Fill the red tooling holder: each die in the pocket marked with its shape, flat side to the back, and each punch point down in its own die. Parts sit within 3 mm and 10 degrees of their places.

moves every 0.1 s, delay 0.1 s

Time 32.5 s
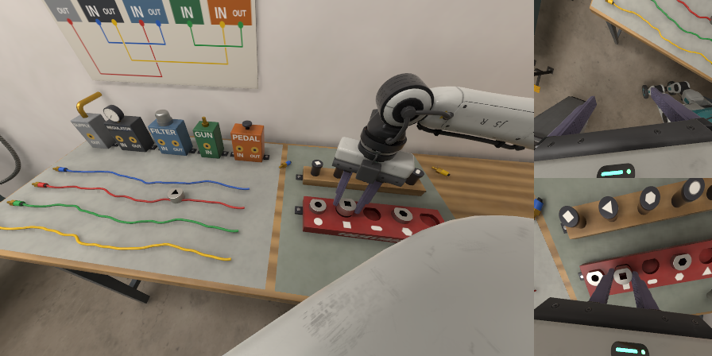C546 R550599318500600500589500454041e621537294 L361543239500600500588500547128e390493172 E472546

hold
hold
R500501500
R500503500
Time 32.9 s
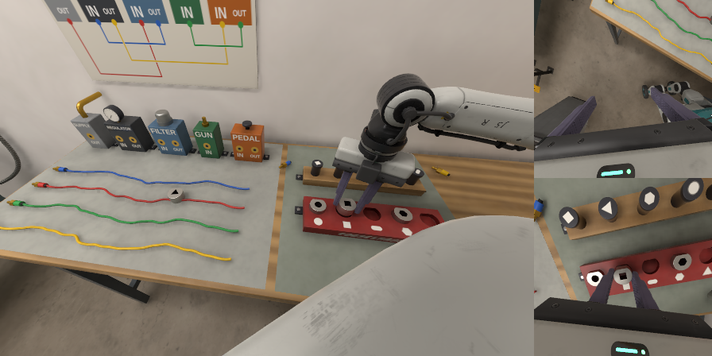C546 R550599318500600500589500454041e621537294 L361543239500600500588500547128e390493172 E472546

R501504500
R501505500
R500507500
R500508500
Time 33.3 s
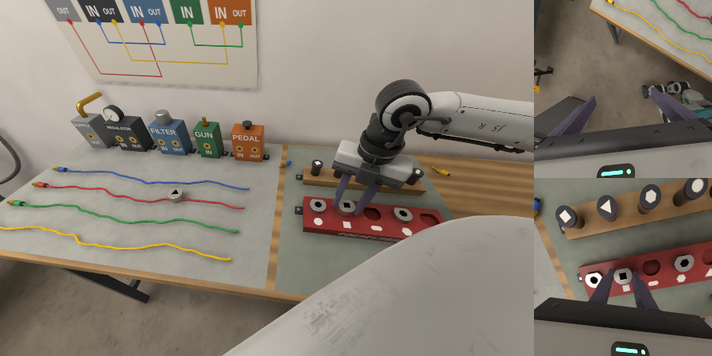C546 R551602318500600500589500454041e622537294 L361543239500600500588500547128e390493172 E472546

R500505500
R500501500
hold
hold
R500500500500500500521
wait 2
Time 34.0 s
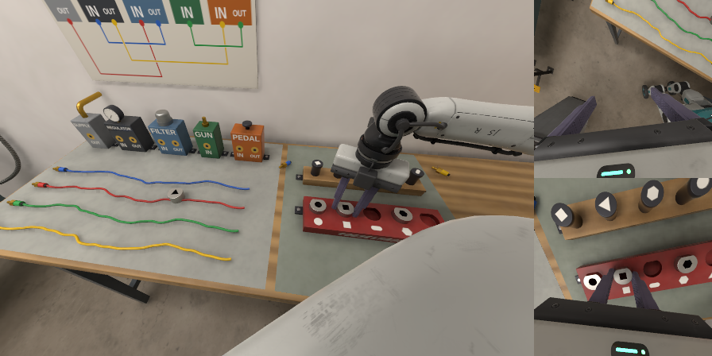C546 R551603318500600500589500454041e622537294 L361543239500600500588500547128e390493172 E472546

hold
hold
hold
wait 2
R497489500500499500500
